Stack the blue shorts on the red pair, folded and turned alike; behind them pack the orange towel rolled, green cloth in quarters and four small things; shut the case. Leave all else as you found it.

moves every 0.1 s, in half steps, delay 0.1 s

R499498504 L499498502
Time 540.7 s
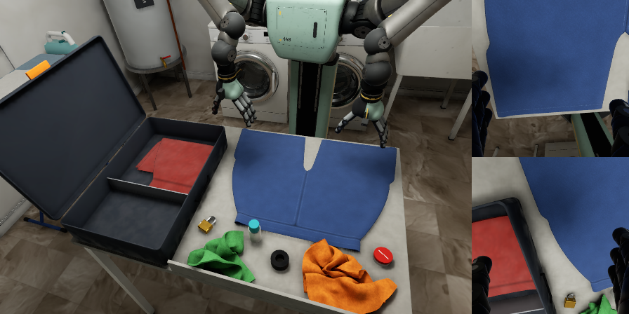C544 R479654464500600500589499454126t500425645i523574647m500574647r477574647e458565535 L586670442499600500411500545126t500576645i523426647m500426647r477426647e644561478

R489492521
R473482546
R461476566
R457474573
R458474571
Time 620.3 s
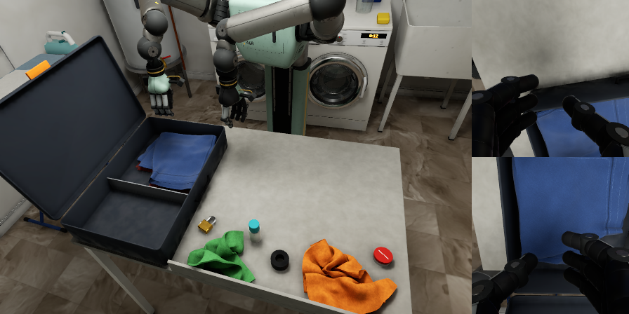C544 R419652478499600497482497402026t500477645i523521647m500521647r477521646e407565553 L480660462499600500446499416026t500522645i523479646m500479647r477478646e551566461

R542486487502498500500 L570494482500514498500
R543488489 L570496484500514500500
R543488491 L568494484500512500500
R543488491 L571496486500512500500
R543490491 L571496486500512498500
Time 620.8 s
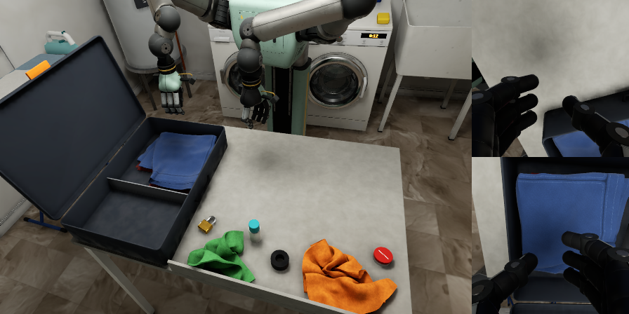C544 R430648474499600498483498402026t500477645i523521647m500521647r477521646e413563548 L499659457500600500435500424026t500522645i523479646m500479647r477478646e569566459

R541492491502498500500 L568496484500512498500e559502505
R541492491 L566496485500510500500e560502509
R541492491e526494481 L569496486500510500500
R542494493e531486484 L571496486500510500500
R542494493e534482487 L569498486500510498500
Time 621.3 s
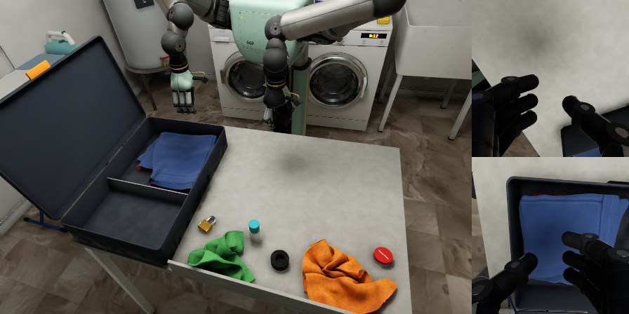C544 R442647471500600499484499401026t500477645i523521647m500521647r477521646e419561543 L518658452500600500428500431026t500522645i523479646m500479647r477478646e588567461

R542494493e531488484 L569498486500510498500
R540496496502498500500 L567498487500510500500
R540496494 L567498487500510500500
R540498494 L569498486500510498500
R540498496 L569496486500510498500
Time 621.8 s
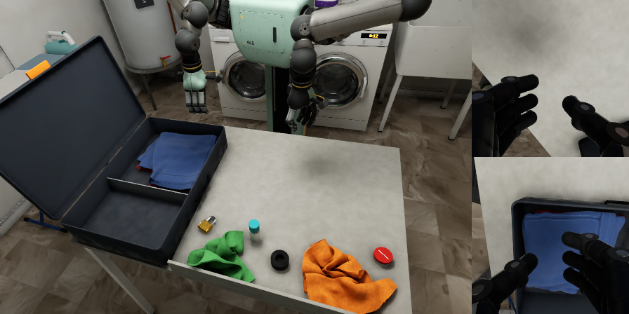C544 R453646468499600500484500401026t500477645i523521647m500521647r477521646e427559539 L537658448499600500421499438026t500522645i523479646m500479647r477478646e606573465

R540498496 L567496487500510498500e551522522
R538498496 L563498488500508500500e542508528
R525498500 L540498494
L513498501500502498500
hold
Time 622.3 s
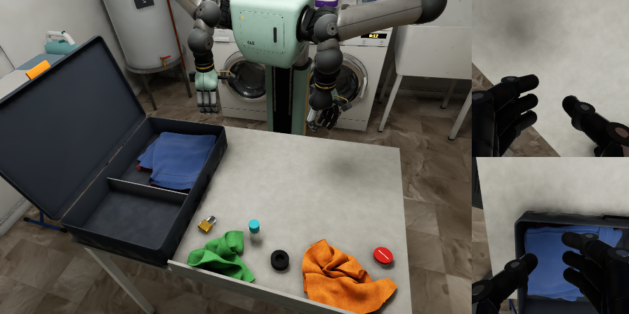C544 R462645467499600500485500401026t500477645i523521647m500521647r477521646e431559536 L552658444499600500418499443026t500522645i523479646m500479647r477478646e620578471

hold
hold
hold
B501503499
B504511495
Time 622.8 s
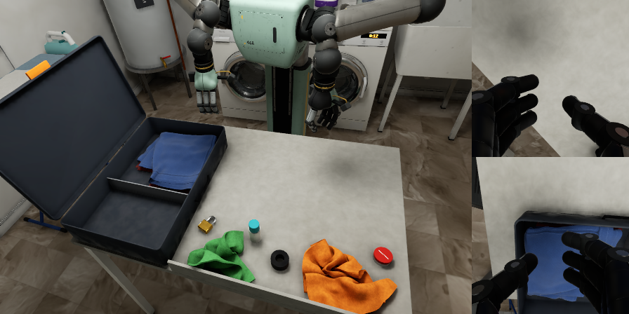C544 R462645467500600500485500401026t500477645i523521647m500521647r477521646e431559536 L552658444500600500417500444026t500522645i523479646m500479647r477478646e619578471

B510522491
B515534487
B519543483
B522551480
B525556478
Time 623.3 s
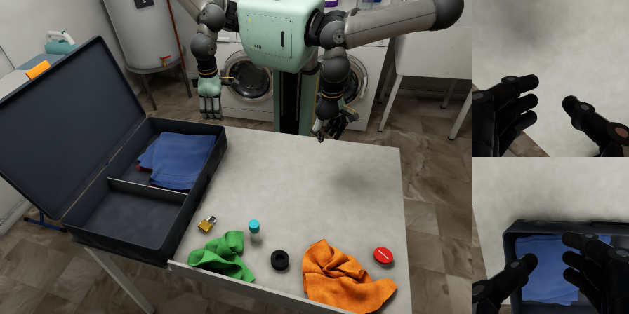C544 R466646456500600500480500402026t500477645i523521647m500521647r477521646e438559527 L555658429501600500415500448026t500522645i523479646m500479647r477478646e623578455

B525557478
B525558477
B525557477
B523551479
B519544483
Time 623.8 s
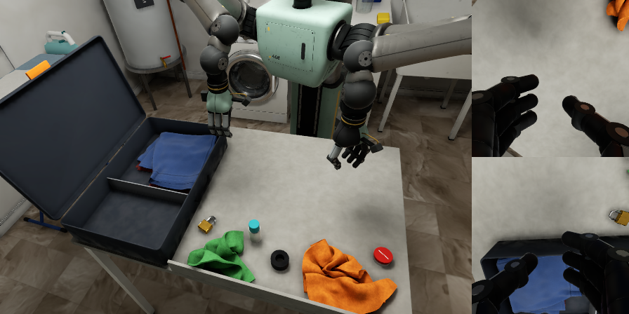C544 R475645433499600500472500404026t500477645i523521647m500521647r477521646e453559507 L561658398500600500411500455026t500522645i523479646m500479647r477478646e631578419

B515536486
B511525490
B506514495
hold
hold
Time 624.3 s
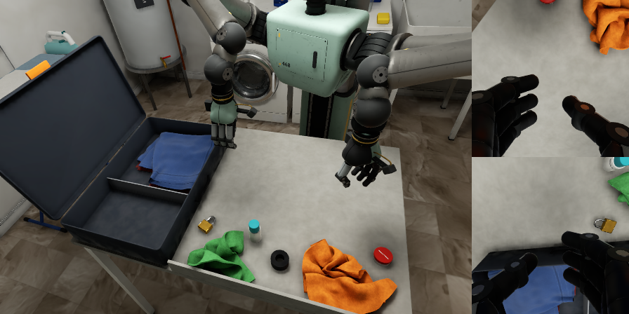C544 R479646422500600500468500405026t500477645i523521647m500521647r477521646e460559496 L563658384500600500409500458026t500522645i523479646m500479647r477478646e634577399

hold
hold
hold
hold
hold
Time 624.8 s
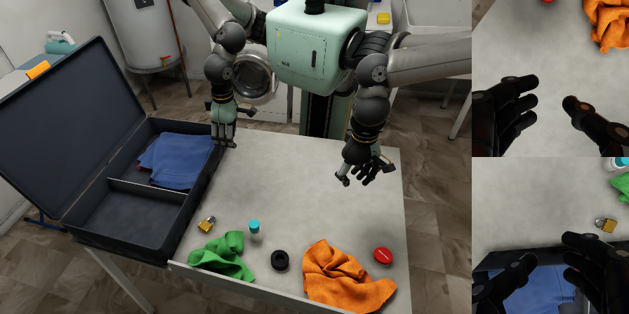C544 R479646422500600500468500405026t500477645i523521647m500521647r477521646e460559495 L563658385500600500409500458026t500522645i523479646m500479647r477478646e634578400

hold
L493498496500486500500t500502500i500499500m500499500r500499500
L488500485500470500500t500505500i500495500m500495500r500495500
L484500479500464500500t500509500i500492500m500492500r500492500
R500500502 L484500479498464500500
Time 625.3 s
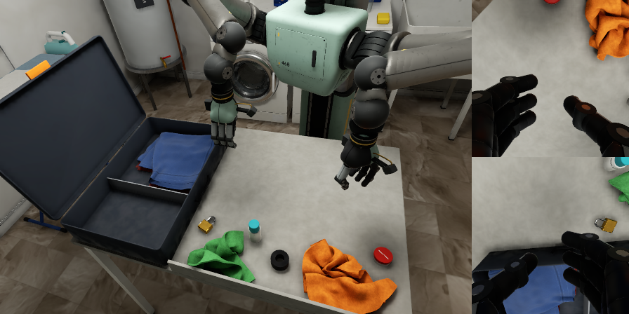C544 R478645422500600500468500405026t500477645i523521647m500521647r477521646e460559495 L561658382500600500416500446031t500525645i523476646m500476647r477476646e632577399

L485502481498466500500i500495500m500495500
L485502481500464500500r500498500
L485500481500464500500e474488494
L485502481498464500500
L485504481498466500500
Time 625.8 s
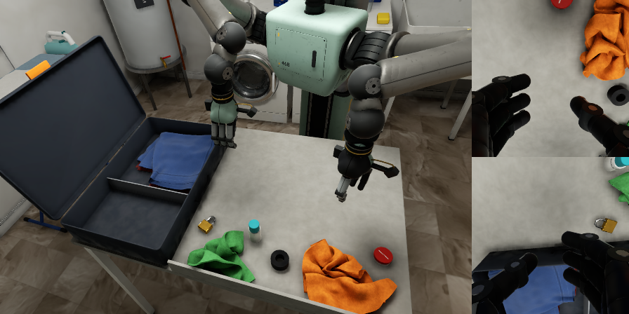C544 R479646422500600500468500405026t500477645i523521647m500521647r477521646e460559495 L557659376500600500439500421043t500531645i523470646m500470647r477471647e627576397

L485504481500466500500
L484504479500464500500
L484504479498464500500
L485506481498466500500
L485504481498466500500
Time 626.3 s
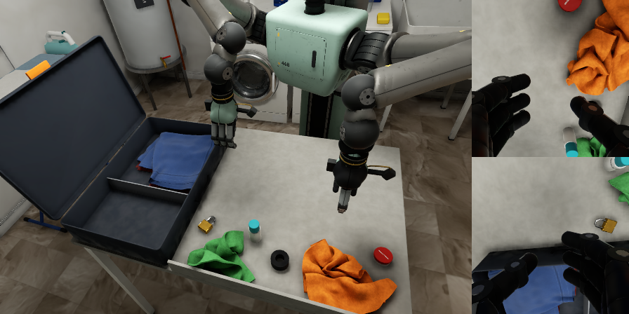C544 R479646422500600500468500405026t500477645i523521647m500521647r477521646e460559495 L553661370500600500468500405043t500531645i523470646m500470647r477470647e622576395

L484506479500464500500
L484506477500464500500
L484506479498464500500e473498492
L484506479498464500500e474498494
L486506479500464500500
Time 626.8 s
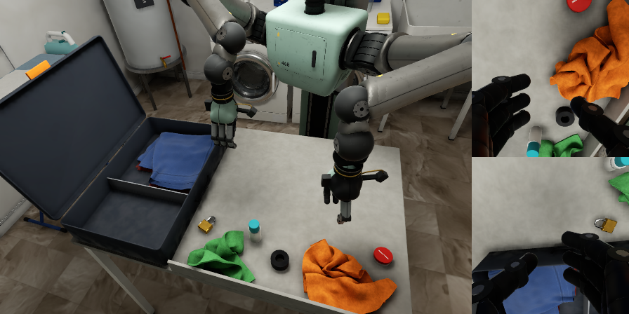C544 R479646422500600500468500405026t500477645i523521647m500521647r477521646e460559495 L549663364500600500501500400043t500531645i523470646m500470647r477470647e616576393

L486506479500464500500
L484506479498466500500
L484508479498466500500
L486510479500464500500
L486510479500464500500
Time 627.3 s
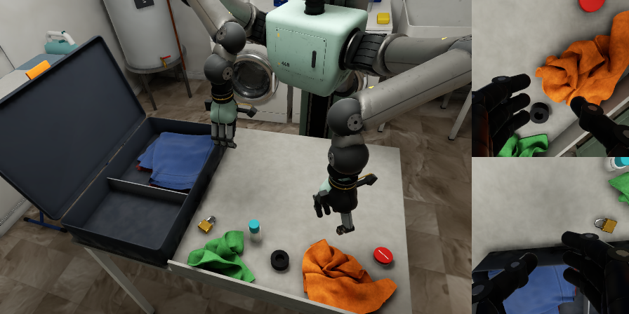C544 R479645422500600500468500405026t500477645i523521647m500521647r477521646e460559495 L545666357500600500534500406043t500531645i523470646m500470647r477470647e610577391

L484512479498466500500
L484512479498466500500
L486512479498466500500
L486514479500466500500e467508494
L486514479500466500500
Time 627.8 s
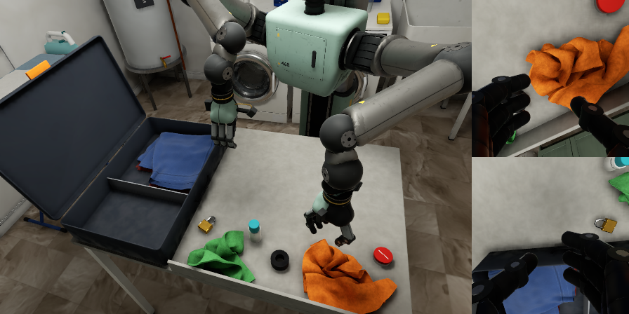C544 R479646422500600500468500405026t500477645i523521647m500521647r477521646e460559495 L541670350500600500562500422043t500531645i523470646m500470647r477470647e603580389

L486514479498464500500
L484516479498464500500
L486516477500466500500
L486518477500466500500
L484518477498466500500
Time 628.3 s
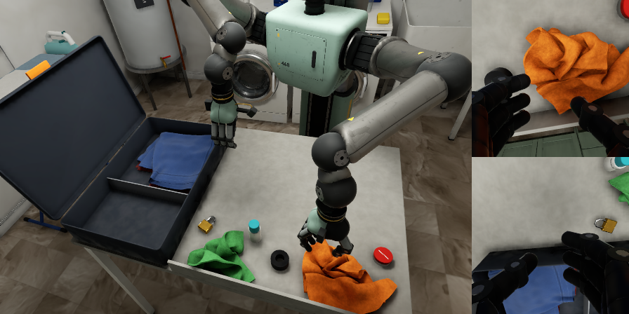C544 R479645422500600500468500405026t500477645i523521647m500521647r477521646e460559495 L537675343500600500585500447043t500531645i523470646m500470647r477470647e595584387

L486518477498464500500
L486516479498466500500
L493508489498480500500
L498500499
L501496504500498500500
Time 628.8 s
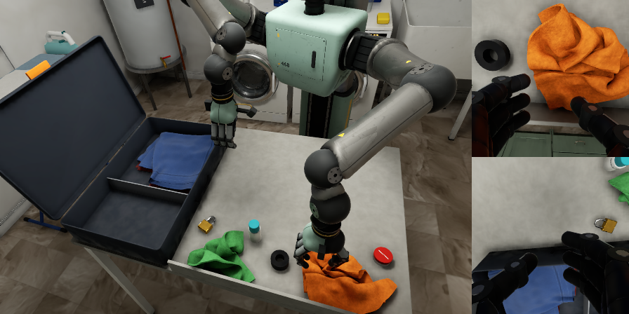C544 R478646422500600500468500405026t500477645i523521647m500521647r477521646e460559495 L534679338500600500595500470043t500531645i523470646m500470647r477470647e589589386

hold
hold
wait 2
L499498502
hold
L499496504
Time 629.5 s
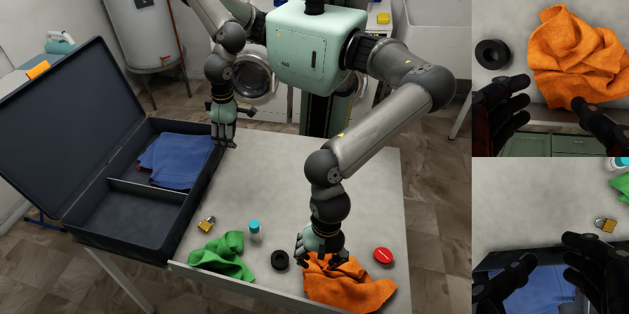C544 R479646422500600500468500405026t500477645i523521647m500521647r477521646e460559495 L533679338500600500596500471043t500531645i523470646m500470647r477470647e589589386

hold
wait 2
L499508494
L496518485
L495522481
L496522483
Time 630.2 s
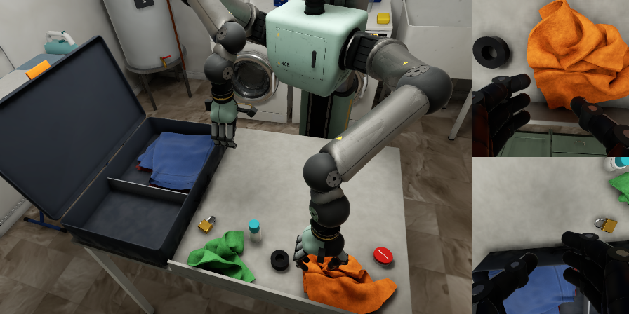C544 R479645422500600500468500405026t500477645i523521647m500521647r477521646e460559495 L533681336500600500596500471043t500531645i523470646m500470647r477470647e586590385

L496522483
L496524485
L497526488
L498528490
L498528490
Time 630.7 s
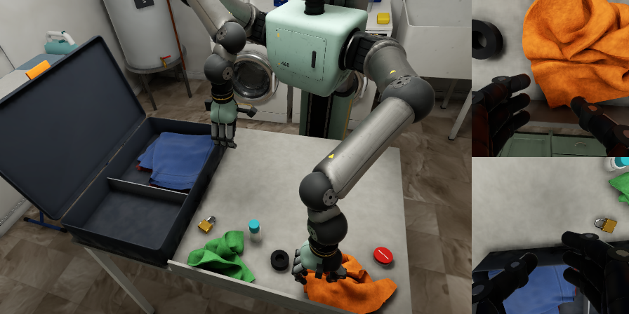C544 R479646422500600500468500405026t500477645i523521647m500521647r477521646e460559495 L532688331500600500596500471043t500531645i523470646m500470647r477470647e580595385

L499528494
L501528496
L501528496
L500530498
L500530500
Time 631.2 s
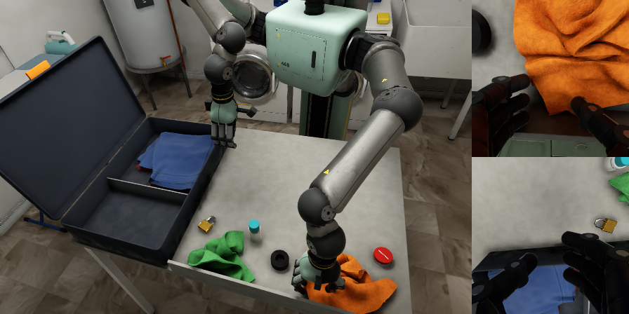C544 R479646422500600500468500405026t500477645i523521647m500521647r477521646e460559495 L531696328500600500596500471043t500531645i523470646m500470647r477470647e577601385

L500528500
L500528500
L500516502
L501504504
hold
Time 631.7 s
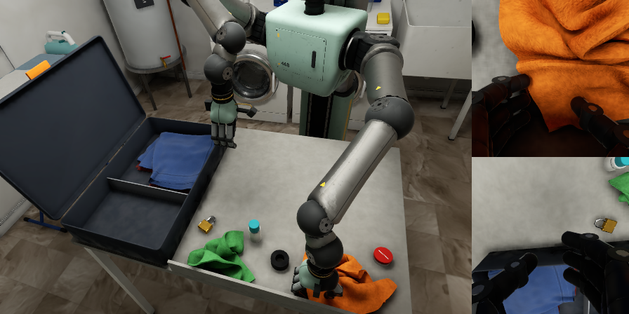C544 R479646422500600500468500405026t500477645i523521647m500521647r477521646e460559495 L531704327500600500596500471043t500531645i523470646m500470647r477470647e574606385

hold
hold
L501500504
L501504504
L500506502
L500506502
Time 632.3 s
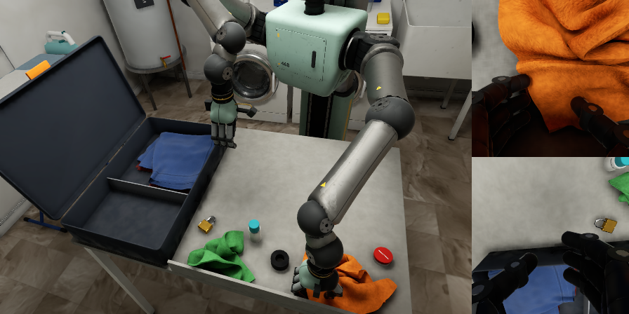C544 R479646422500600500468500405026t500477645i523521647m500521647r477521646e460559495 L531705327500600500596500471043t500531645i523470646m500470647r477470647e574607385

L503508503e490520502
L503508503i500499501e491524498
hold
hold
Li500499502
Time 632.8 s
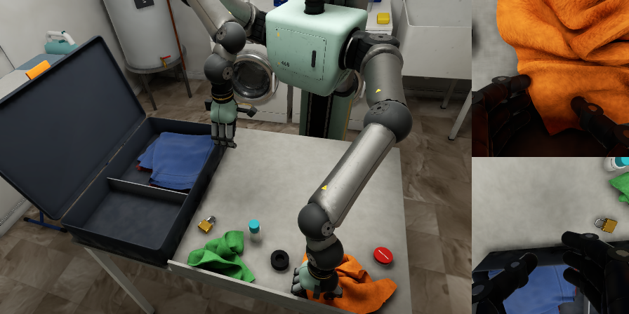C544 R479646422500600500468500405026t500477645i523521647m500521647r477521646e460559495 L531706327499600500596501471043t500531645i523471646m500470647r477470647e574609385

hold
Lt500498500i500500501m500502500r500502500
Lt500494500i500504501m500505500r500505500
L502506501i500505500
Lt500494500m500505500r500505500
Lt500494500i500505500m500505500r500505500
L505506503t500494500m500505500r500505500
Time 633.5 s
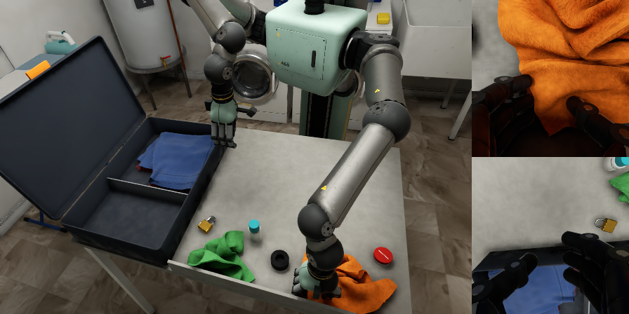C544 R478646423500600500468500405026t500477645i523521647m500521647r477521646e460559495 L531705327499600501596501471033t500526645i523473646m500475647r477476646e574609385

Lt500494500m500505500r500505500
Lt500494500i500499501m500505500r500505500
Lt500494500m500505500r500505500
Lt500494500m500506500r500505500
Lt500494500m500506500r500505500
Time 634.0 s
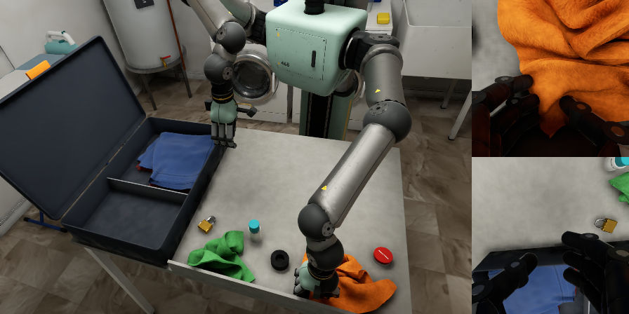C544 R479645422500600500468500405026t500477645i523521647m500521647r477521646e460559495 L531705327499600501596501471019t500518645i523473646m500481647r477483647e574609385

Lt500494500m500506500r500505500
Lt500494499m500507499r500505500
Lt500494499m500507499r500505500
Lt500494500m500507499r500505500
Lt500494500m500507499r500505500
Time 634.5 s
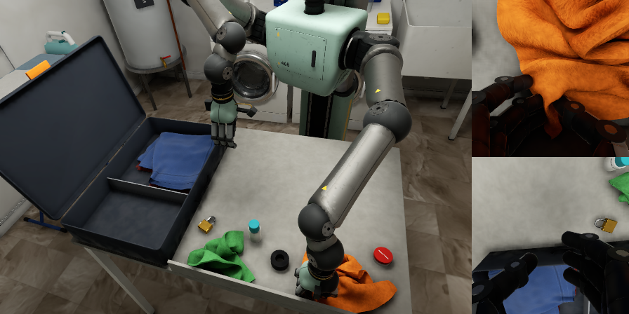C544 R479645422500600500468500405026t500477645i523521647m500521647r477521646e460559495 L531705327499600501596501471007t500511645i523473646m500487648r477490647e574609385

Lt500494500m500505499r500505500
Lt500497499m500503499r500506500
Lt500498499r500506500
Lr500506499
Lt500487494i500504499m500510496r500505497
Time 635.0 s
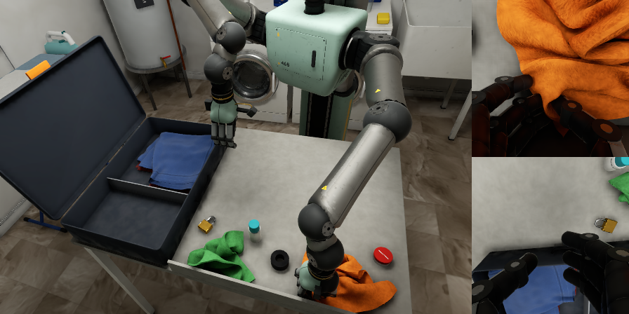C544 R479645422500600500468500405026t500477645i523521647m500521647r477521646e460559495 L531705327499600501596501471006t500510646i523473646m500486648r477496648e574609385

Lt500478488i500509498m500515494r500509494
Lt500471483i500513497m500519492r500512493
L505504503
hold
hold
L505502503
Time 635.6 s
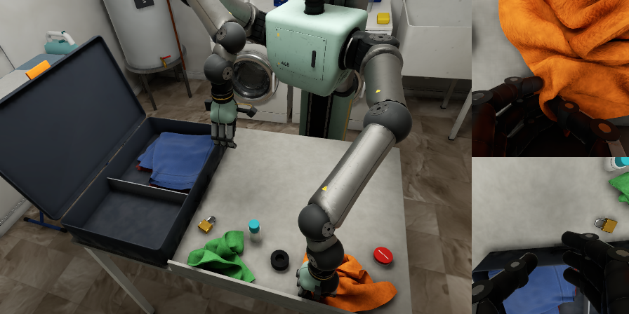C544 R479646422500600500468500405026t500477645i523521647m500521647r477521646e460559495 L531706327499600500596501471002t500506645i523484643m500486648r477499645e574609385

hold
L505502503
hold
L504500501
hold
L505502503
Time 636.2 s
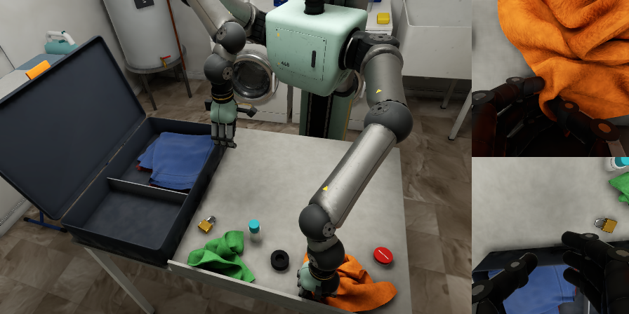C544 R479645422500600500468500405026t500477645i523521647m500521647r477521646e460559495 L532706327500600500596500471002t500506645i523485643m500486648r477499645e574609385

hold
L505500503
hold
L505500503
hold
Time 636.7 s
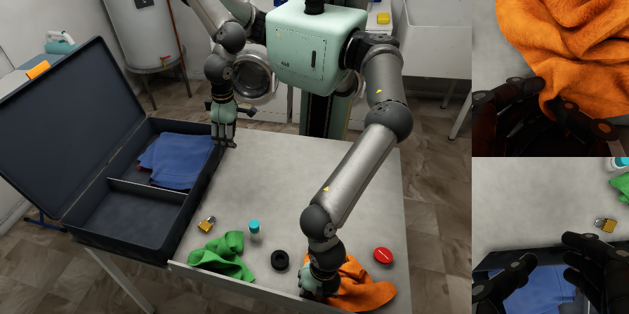C544 R479645422500600500468500405026t500477645i523521647m500521647r477521646e460559495 L532706326500600500596500471002t500506645i523485643m500485648r477499645e575609385

hold
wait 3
L503480505
L506460507
L506452509
L504448509
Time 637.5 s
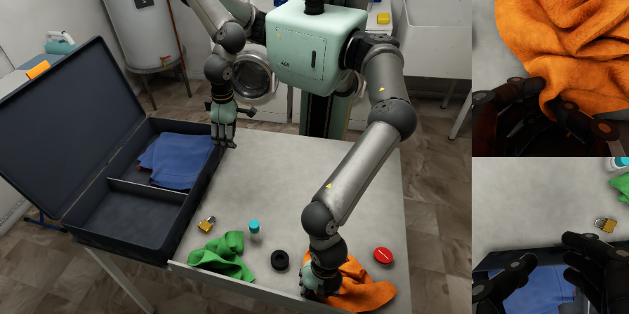C544 R479646422500600500468500405026t500477645i523521647m500521647r477521646e460559495 L533702327500600500596500471002t500506645i523486643m500486648r477499645e576607384

L507450511498500500500
L508452508494502501500
L512454507494500500500
L512452507494500501500
L514452507494500501500
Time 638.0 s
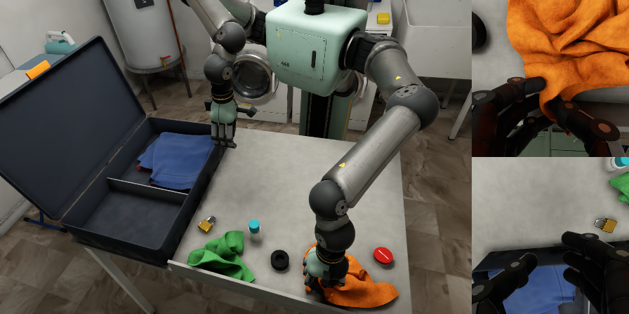C544 R479645422500600500468500405026t500477645i523521647m500521647r477521646e460559495 L535689328499600497595500470002t500506645i523486643m500486648r477499645e585599384

L518454506494500501500
L518454506494500501500
L520456505494500501500
L522458505492500502500
L523458502492500502500e533480506
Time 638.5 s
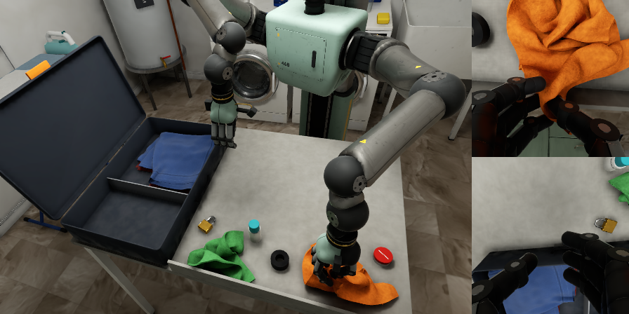C544 R479646422500600500468500405026t500477645i523521647m500521647r477521646e460559495 L540677328497600491595500470002t500506645i523486643m500485648r477499645e595592384

L525458502494500501500e527478508
L525458502494500501500
L527460501494500501500
L529460501494500501500
L532462502494500501500e530482511
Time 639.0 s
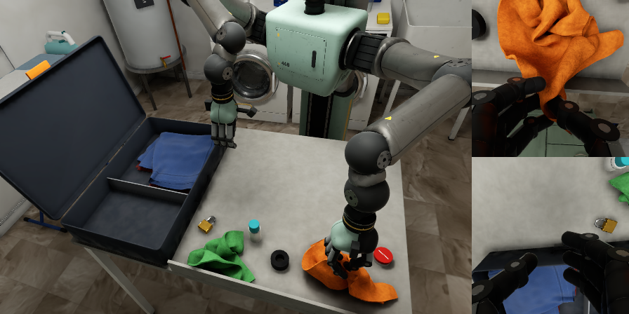C544 R479646422500600500468500405026t500477645i523521647m500521647r477521646e460559495 L547667328495599485595500470002t500506645i523486643m500485648r477499645e606587386

L530464503494500501500e526476512
L517476502e512486507
L505490503e496494501
hold
L499498502
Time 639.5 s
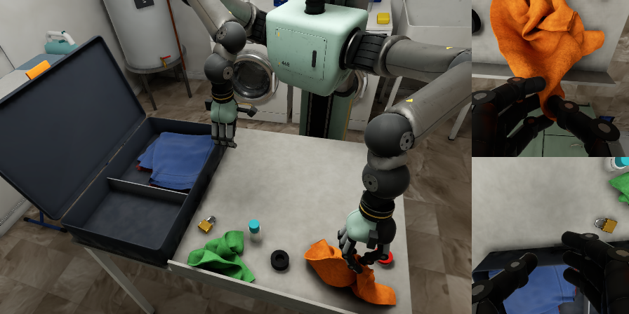C544 R479645422500600500468500405026t500477645i523521647m500521647r477521646e460559495 L552660327494598481595500470002t500506645i523486643m500485648r477499645e612584389

hold
hold
hold
hold
hold
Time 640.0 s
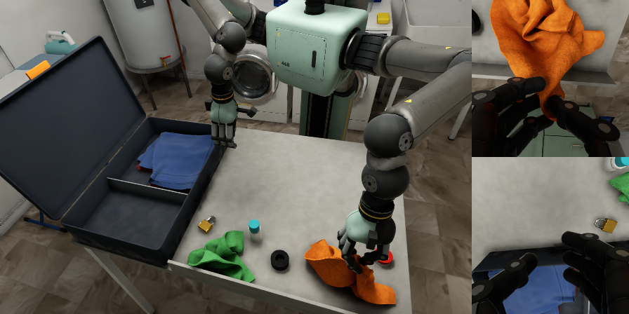C544 R479646422500600500468500405026t500477645i523521647m500521647r477521646e460559495 L552660327494598481595500470002t500506645i523486643m500485648r477499645e612583389

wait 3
R500500508499486504500t500497500i500504500m500504500r500504500 L500484506496500501500
R499502513496472509500t500493500i500507500m500507500r500507500 L501470510492500502500
R498502515497466511500t500490500i500510500m500510500r500510500 L501464512490500502500
R498500515497464511500t500488500i500511500m500512500r500511500 L499464513490500502500
R497502513497466511500t500488500i500512500m500512500r500512500 L499466513492500502500
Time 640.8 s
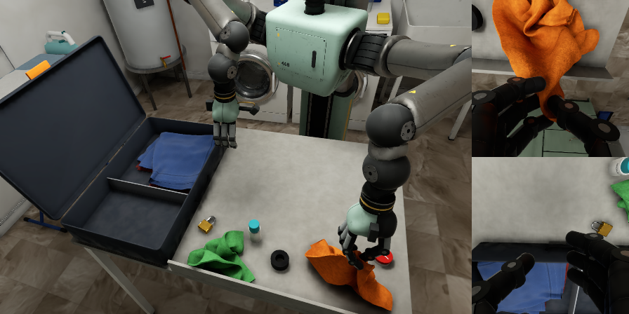C544 R478646424494600498485497401037t500472645i523527647m500527647r477527646e460557497 L552655328493597477595500470002t500506645i523486643m500485648r477499645e615582390

R497504513496466509500t500487500i500512500m500512500r500512500 L499466513492500502500
R495502514496466509500t500487500i500512500m500512500r500512500e503486514 L499468513492500502500e509482510
R495502514497466511500t500487500i500512500m500512500r500512500 L499466513492500502500e507476513
R498502515497466511500t500487500i500512500m500512500r500512500 L499464513492500502500e509480512
R498502515495466512500t500487500i500512500m500512500r500512500 L499468513492500502500
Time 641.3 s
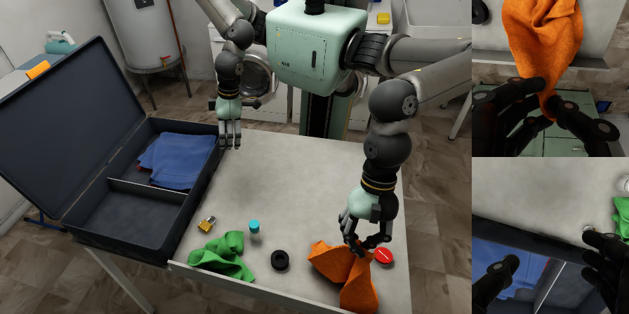C544 R477647426486599491518494402072t500455645i523544647m500544647r477544647e461553501 L552647331491595470595500470002t500506645i523486643m500485648r477499645e620579393

R495504514495466512500t500487500i500512500m500512500r500512500 L499468513492500502500
R495504514496466509500t500488500i500512500m500511500r500512500 L499468513492500502500
R495504514496466509500t500491500 L499468513492500502500
R496504516497466511500i500504499m500504499 L500468515492500502500
R496504516497466511500 L498466515492500502500e509484512
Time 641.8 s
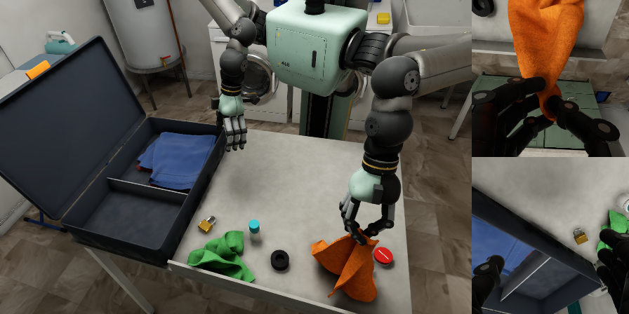C544 R476648429480596482548493413105t500438645i523562647m500561647r477562647e460551505 L552639333489592463595500470002t500505645i523486643m500485648r477499645e623577395

R496504516497466511500e496492517 L500468515492500502500e508476514
R494504516497466511500m500501500e496492517 L498468515492500502500e507482513
R496504516496466509500e490496519 L498468515492500502500e508490508
R495506514496468509500e485500520 L499470513493500504500e508494506
R493506514494466508500e482502525 L499470513493502504500
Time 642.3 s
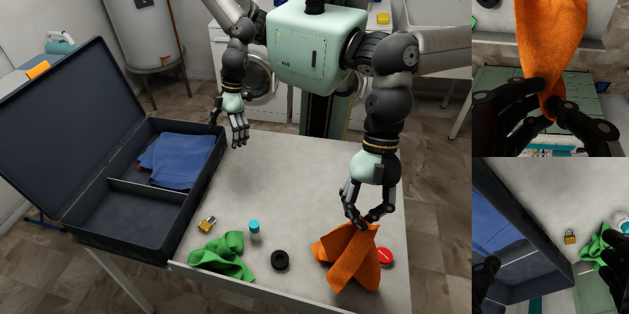C544 R475650432478593472574498433110t500435645i523563647m500563647r477563647e458549511 L551631336487589457595500470002t500505645i523486643m500485648r477499645e626573398

R493504514491466504500 L500470515490502502500
R494504516488466501500 L498468517490504502500
R494506516487468499500 L498470515491506504500
R492506517487466499500 L498470515491506504500
R493506514487466499500 L498470515491506504500
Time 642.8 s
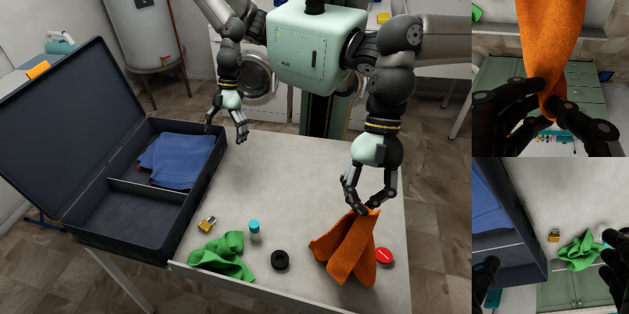C544 R473652435485589458591496459111t500435645i523563647m500563647r477563647e449551521 L551623339482585450594500467002t500505644i523486643m500485648r477499645e631573400

R493506514487468499500 L498470515490506502500
R493508514487466499500 L498470515490506502500
R493506514487466499500 L498470517491506504500
R491506515488466501500e448560555 L498470517491506504500
R491508515488466501500 L498472517491506504500r500511495
